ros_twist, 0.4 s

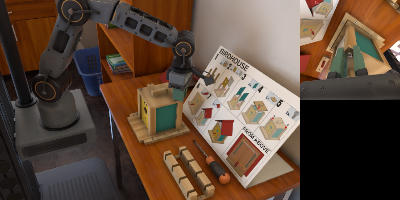R 477 -242 157, 0 0 -100, -74 -67 0, 17. Base. Camera 82 -908 678, 32 75 -58, 92 -39 0

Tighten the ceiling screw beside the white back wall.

twist: {linear: {x: 0.000, y: 0.000, z: 0.000}, angular: {x: 0.00, y: 0.00, z: 0.00}}
gripper: {position: 0.000}
cmd_vel: {linear: {x: 0.000, y: 0.000}, angular: {z: 0.000}}
